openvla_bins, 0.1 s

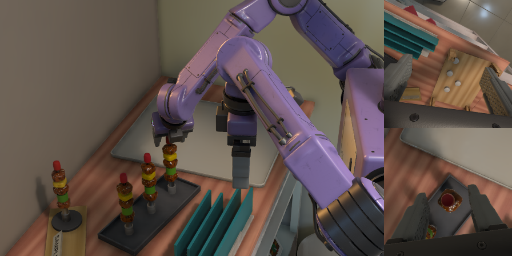R -58 25 1583, -11 40 91, 97 -16 19, 54. L 91 65 1131, 3 83 56, -11 56 -82, 94. Base. Camera 1089, -3 -83 -56

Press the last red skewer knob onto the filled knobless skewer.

128 126 126 128 128 128 147 128 128 128 128 128 128 255 128 128 128
